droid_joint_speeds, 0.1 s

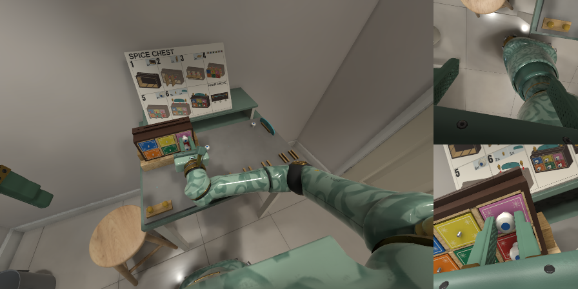R joints 52 18 -86 102 -17 -94 -53, 548 -9 946, 100 8 0, 8 -99 -13, 22. L joints 147 69 -109 136 161 -119 106, 307 275 1125, 0 0 -100, 0 -100 0, 110. Torso joints 312. Base. Head -16 48. Camera 152 -21 1346, 64 -18 -74, -27 -96 0

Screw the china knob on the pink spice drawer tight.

[-0.42, -0.09, 0.51, 0.02, -0.38, 0.41, 1.62, 0.83, 0.01, -0.01, 0.00, -0.01, 0.02, -0.01, 0.00, 0.00, -0.004, 0.000, 0.000, 0.00, 0.00, 0.00]
